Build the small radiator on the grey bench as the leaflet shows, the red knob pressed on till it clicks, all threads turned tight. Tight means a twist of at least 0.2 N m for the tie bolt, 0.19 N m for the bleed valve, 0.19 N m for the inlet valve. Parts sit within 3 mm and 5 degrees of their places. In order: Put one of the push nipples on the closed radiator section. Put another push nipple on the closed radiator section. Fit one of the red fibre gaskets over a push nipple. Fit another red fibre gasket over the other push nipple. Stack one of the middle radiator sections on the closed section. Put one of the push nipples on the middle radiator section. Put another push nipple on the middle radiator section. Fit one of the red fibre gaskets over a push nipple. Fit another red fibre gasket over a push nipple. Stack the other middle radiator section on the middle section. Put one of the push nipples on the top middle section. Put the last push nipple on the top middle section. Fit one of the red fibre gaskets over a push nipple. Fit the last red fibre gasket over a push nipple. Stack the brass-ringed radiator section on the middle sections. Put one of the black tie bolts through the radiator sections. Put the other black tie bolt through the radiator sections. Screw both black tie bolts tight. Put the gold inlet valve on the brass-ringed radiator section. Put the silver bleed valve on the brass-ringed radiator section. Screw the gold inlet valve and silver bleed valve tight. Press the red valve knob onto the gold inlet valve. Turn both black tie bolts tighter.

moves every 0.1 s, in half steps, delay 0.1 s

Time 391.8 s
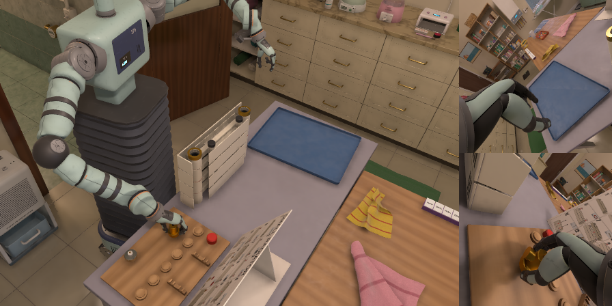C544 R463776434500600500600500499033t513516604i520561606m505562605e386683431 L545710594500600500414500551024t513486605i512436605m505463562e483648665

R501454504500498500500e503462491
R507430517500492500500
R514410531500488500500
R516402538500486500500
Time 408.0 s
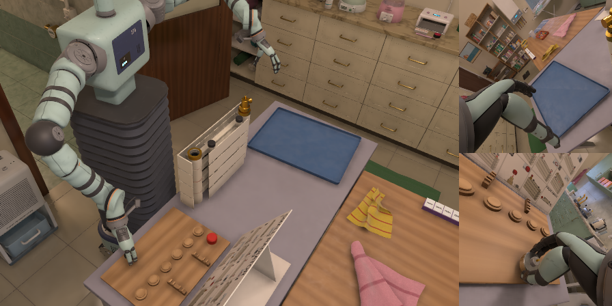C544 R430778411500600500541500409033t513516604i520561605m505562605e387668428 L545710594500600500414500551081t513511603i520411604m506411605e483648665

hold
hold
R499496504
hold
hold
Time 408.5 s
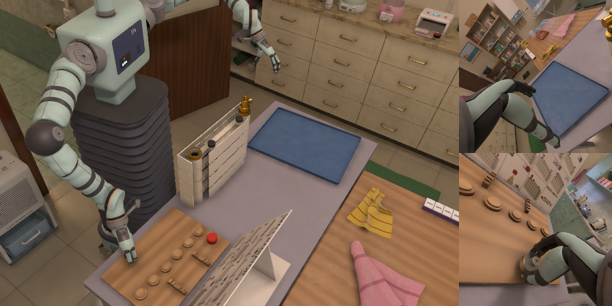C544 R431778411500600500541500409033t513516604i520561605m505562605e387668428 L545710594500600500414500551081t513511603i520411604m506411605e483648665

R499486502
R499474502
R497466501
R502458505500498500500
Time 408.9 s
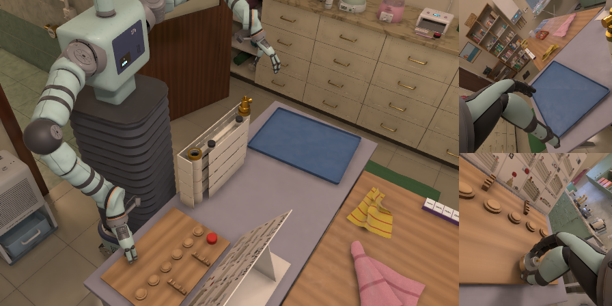C544 R431776411500600500541500409033t513516604i520561605m505562605e386667428 L545710594500600500414500551081t513511603i520411604m506411605e483648665

R518444528500490500500
R535434551500480500500
R543430562500476500500
R545430565500474500500e501462503
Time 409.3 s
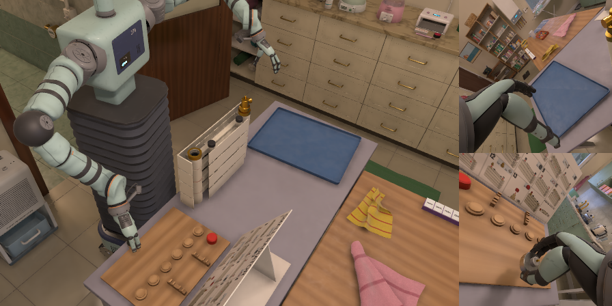C544 R435764417500600500548500413033t513516604i520561605m505562605e383659428 L545710594500600500414500551081t513511603i520411604m506411605e483648665

R545430565500474500500
R543430564500476500500
R543430562503476499500
R543430562503474499500
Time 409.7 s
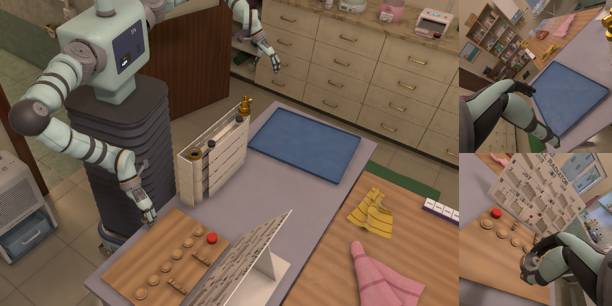C544 R445749431499600499564500423033t513515604i520561605m505562605e383652428 L545710594500600500414500551081t513511603i520411604m506411605e483648665

R543430562500474500500
R543430564500476500500t500515497i500493499
R545430563500476500500
R543432562500474500500
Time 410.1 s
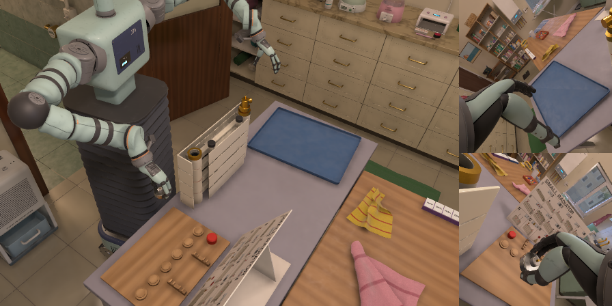C544 R455734445500600499578500437033t513515604i520561605m505562605e384646429 L545710594500600500414500551081t513511603i520411604m506411605e483648665

R543430564502474501500e531472507
R543430562502476501500
R543432562501474498500
R545438565501470498500
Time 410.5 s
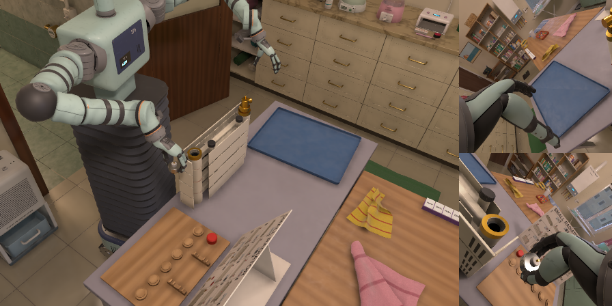C544 R466719459499600500589501454033t512516604i521561605m505562605e391641430 L545710594500600500414500551081t513511603i520411604m506411605e483648665

R544452567502470501500
R543472562500472500500
R532510548501478498500
R519540530501486498500e543520505
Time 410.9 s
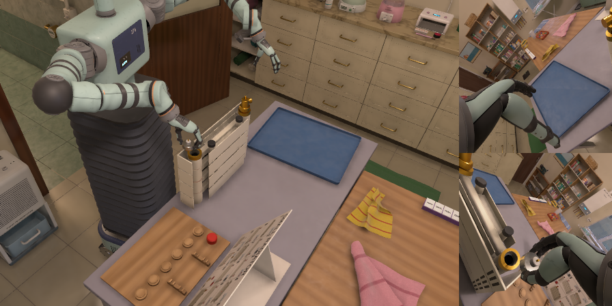C544 R476709473499600499597500475033t512516604i521561605m505562605e402637433 L545710594500600500414500551081t513511603i520411604m506411605e483648665

R508532513500492500500
R499510502
hold
hold
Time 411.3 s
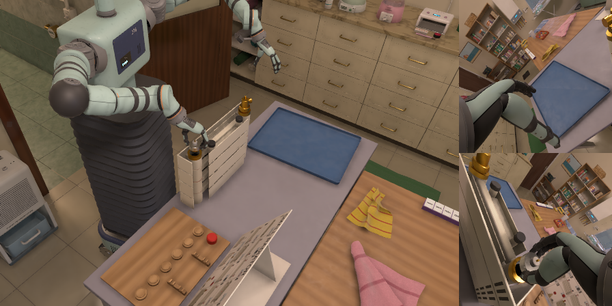C544 R479715477499600499598501482033t512516604i521561605m505562605e408640433 L545710594500600500414500551081t513511603i520411604m506411605e483648665

hold
hold
R498506499
R499512497
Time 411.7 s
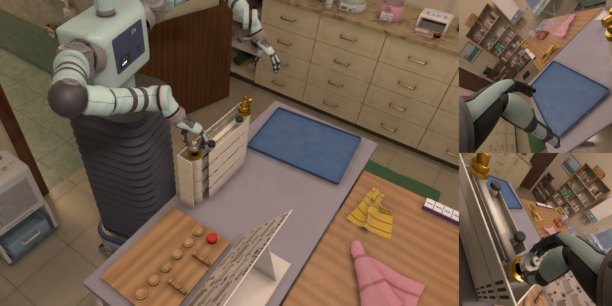C544 R479715477500600499598500482033t512516604i521561605m505562605e407640433 L545710594500600500414500551081t513511603i520411604m506411605e483648665

R499512497
R496508499
R496504499
R497502501
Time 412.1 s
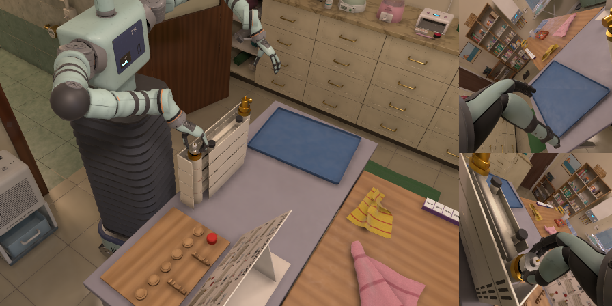C544 R479718476499600499598500482033t512516604i521561605m505562605e408642433 L545710594500600500414500551081t513511603i520411604m506411605e483648665

R497500501t502515497
hold
hold
hold
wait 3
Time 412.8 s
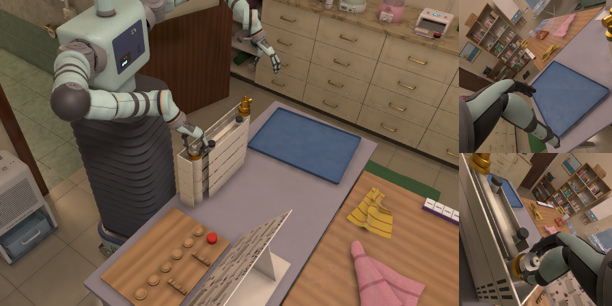C544 R479719476500600499598500482033t513516604i521561605m505562605e408643433 L545710594500600500414500551081t513511603i520411604m506411605e483648665

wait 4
L496496494500502500500i500501501m500501500
L481486459500508500500t500494501i500511501m500507500
L467476422500516500500t500489501i500516501m500512500
L462474405500518500500t500488501m500513500
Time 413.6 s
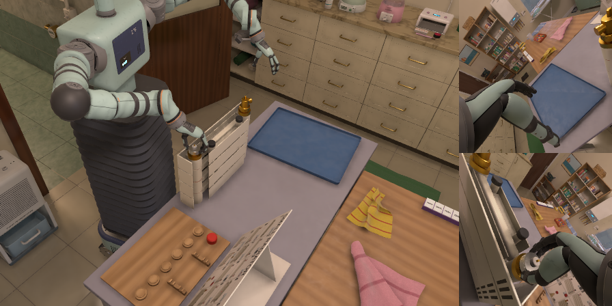C544 R479719477500600499598500482033t513516604i521561605m505562605e408643433 L542709588500600500416500555080t513508604i520417605m506414605e484648663

L459474402500520500500t500487500i500510500m500512500
L460472405500520500500t500490500m500505500
L459472407498520499500t500495500m500505500e534490442
L459476407498520499500t500497500m500502500
